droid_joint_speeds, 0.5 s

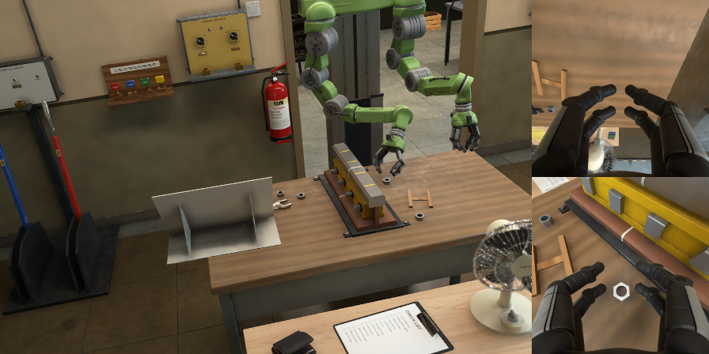R joints -49 -16 39 73 -6 -118 -143, 448 -49 66, 51 -49 -71, -69 -73 0, 44, tips 18 -30 147, 18 30 147, -18 30 146, -18 -30 146. L joints 7 -25 81 53 40 -115 -59, 533 249 153, 26 0 -97, 1 100 0, 11, tips 18 14 147, 18 -14 147, -18 -14 147, -18 14 147. Torso joints 765. Base. Camera 2177 -732 1099, -87 9 -48, 17 98 -12

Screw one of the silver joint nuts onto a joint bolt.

[-0.01, 0.06, -0.12, -0.13, -0.09, 0.18, 0.04, 0.65, 0.000, 0.000, 0.000, 0.000, 0.000, 0.000, 0.000, 0.000, 0.000, 0.000, 0.000, 0.000, 0.00, 0.00, 0.00, 0.00, 0.00, 0.00, 0.00, 0.91, 0.000, 0.000, 0.000, 0.000, 0.000, 0.000, 0.000, 0.000, 0.000, 0.000, 0.000, 0.000, 0.000, 0.000, 0.000, 0.000]
